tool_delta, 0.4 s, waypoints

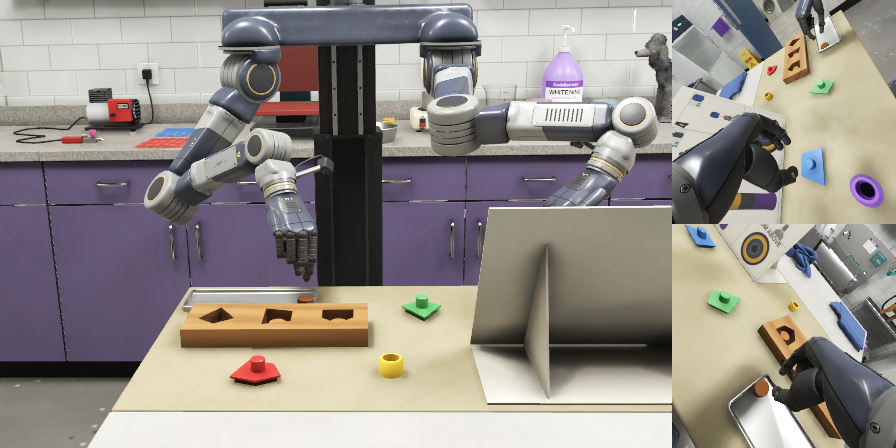R -69 454 1331, 0 100 -1, 40 -1 -92, 10, tips 15 29 125, 15 64 126, 7 44 74, -10 40 66, -22 39 60. L 367 397 1236, 0 100 0, 93 0 38, 33, tips 15 -23 124, 24 -71 125, 6 -71 125, -10 -40 66, -21 -39 60. Base. Camera 1324, -1 27 96, 100 2 0

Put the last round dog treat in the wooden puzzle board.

R507493515501500502501t500500500i500500500m500500500r500500500l501501499 L500500501500500500501t500500500i500500500m500500500r500500501l500500500 B500500500
